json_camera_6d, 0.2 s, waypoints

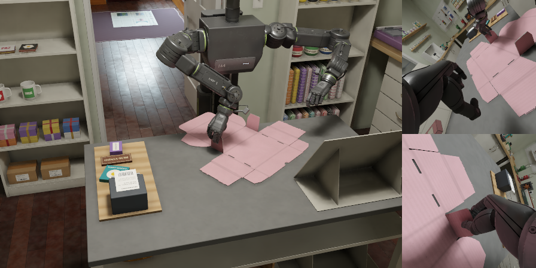R 66 25 1721, -15 72 68, -44 56 -70, 0, tips 15 35 104, 18 45 106, 7 42 104, -12 37 101, -23 41 92. L 472 -114 1775, -15 91 39, 70 -18 69, 31, tips 13 -9 91, 13 -69 91, 5 -37 62, -8 -34 56, -18 -33 50. Base. Camera 975, 1 -85 -52
{"right": {"position": [0.066, 0.025, 1.721], "rotation": [0.886, 0.403, -0.230, -0.438, 0.563, -0.700], "gripper": 0.000, "thumb": [0.015, 0.035, 0.104], "index": [0.018, 0.045, 0.106], "middle": [0.007, 0.042, 0.104], "ring": [-0.012, 0.037, 0.101], "little": [-0.023, 0.041, 0.092]}, "left": {"position": [0.472, -0.114, 1.775], "rotation": [-0.699, -0.377, 0.607, 0.698, -0.177, 0.694], "gripper": 0.031, "thumb": [0.013, -0.009, 0.091], "index": [0.013, -0.069, 0.091], "middle": [0.005, -0.037, 0.062], "ring": [-0.008, -0.034, 0.056], "little": [-0.018, -0.033, 0.050]}, "base": [0.000, 0.000, 0.000]}

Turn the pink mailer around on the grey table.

{"right": {"position": [0.076, 0.004, 1.755], "rotation": [0.715, 0.544, -0.440, -0.693, 0.469, -0.547], "gripper": 0.000, "thumb": [0.018, 0.070, 0.081], "index": [0.015, 0.021, 0.092], "middle": [0.004, 0.033, 0.099], "ring": [-0.009, 0.031, 0.097], "little": [-0.023, 0.041, 0.092]}, "left": {"position": [0.472, -0.114, 1.775], "rotation": [-0.699, -0.377, 0.607, 0.698, -0.176, 0.694], "gripper": 0.031, "thumb": [0.012, -0.009, 0.090], "index": [0.013, -0.070, 0.091], "middle": [0.006, -0.037, 0.062], "ring": [-0.008, -0.034, 0.055], "little": [-0.018, -0.033, 0.050]}, "base": [0.000, 0.000, 0.000]}
